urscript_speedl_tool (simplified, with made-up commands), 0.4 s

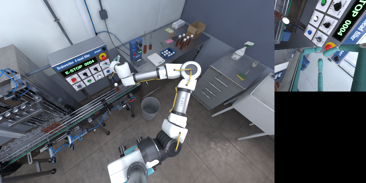R -228 638 630, -49 55 68, -32 -84 44, 8, tips 0 0 200, 13 8 146, -14 8 146. Base. Camera 1999, 0 86 51, 100 0 0

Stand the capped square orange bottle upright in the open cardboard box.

speedl(in_tool([0.001, -0.008, -0.004, 0.00, 0.00, 0.00]), a=5)
rq_move(242)
set_thumb([0.000, 0.000, 0.000])
set_index([0.000, 0.000, 0.000])
set_middle([0.000, 0.000, 0.000])
set_base([0.000, 0.000, 0.000])
